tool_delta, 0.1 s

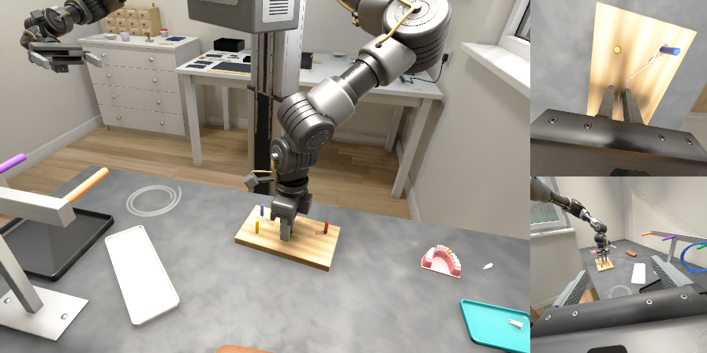R -475 204 800, 75 7 -66, -65 -15 -75, 110. L 62 497 519, 0 100 0, 37 0 93, 16. Camera 527, 1 55 83, 100 -3 0

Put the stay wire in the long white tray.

R500500500 L500500501500500500484
